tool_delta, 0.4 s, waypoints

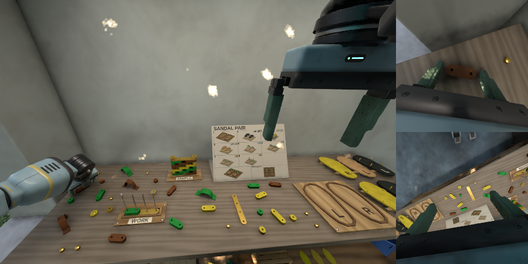R 178 95 191, 0 100 0, -99 0 16, 110. L -578 528 480, -48 84 24, 47 2 88, 74. Base. Camera 547, 0 43 90, 100 0 0

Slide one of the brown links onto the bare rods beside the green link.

R500500500 L500500500499500501460 B500500500
